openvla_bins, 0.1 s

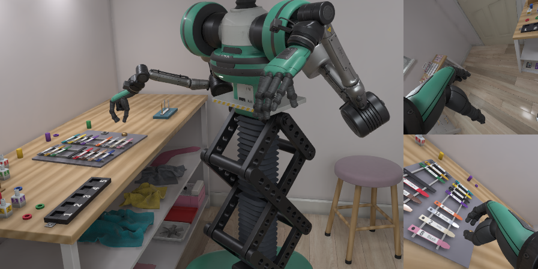R -337 -64 1764, 1 94 34, -94 -11 31, 18, tips 15 31 124, 24 63 126, 6 64 126, -10 40 66, -21 39 59. L 167 -60 945, 4 95 31, 79 -22 58, 96, tips 15 12 123, 21 -106 124, 4 -106 125, -13 -107 122, -28 -104 102. Base. Camera 576, -4 -95 -31

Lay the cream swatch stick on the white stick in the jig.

127 139 117 126 129 129 48 128 128 128 128 128 128 128 128 128 128 128 128 128 128 128 128 128 128 128 128 128 255 128 128 128 128 128 128 128 128 128 128 128 128 128 128 128 128 128 128
